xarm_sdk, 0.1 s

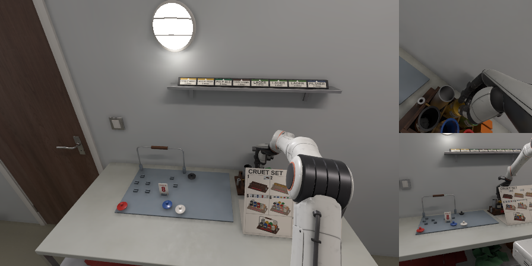R 826 -120 128, -1 0 -100, 100 4 -1, 2, tips 22 54 177, 34 76 178, 8 78 178, -14 61 79, -31 59 72. Base. Camera 33 163 785, 87 7 -49, 8 -100 0
arm.set_servo_cartesian([825.9, -119.9, 128.4, -179.5, -0.2, 92.5])
arm.set_gripper_position(14)
arm.move_thumb(21.9, 53.5, 176.5)
arm.move_index(34.0, 76.4, 177.7)
arm.move_middle(8.4, 77.7, 178.2)
arm.move_ring(-14.4, 61.0, 79.2)
arm.move_little(-31.0, 59.0, 72.2)
base.move(0.0, 0.0, 0.0)

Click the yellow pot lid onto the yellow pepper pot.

arm.set_servo_cartesian([825.9, -119.8, 119.6, -179.6, -0.1, 92.5])
arm.set_gripper_position(0)
arm.move_thumb(21.8, 66.9, 172.4)
arm.move_index(32.6, 70.8, 175.7)
arm.move_middle(8.1, 70.0, 174.4)
arm.move_ring(-15.1, 61.9, 79.5)
arm.move_little(-30.2, 58.9, 72.8)
base.move(0.0, 0.1, 0.0)
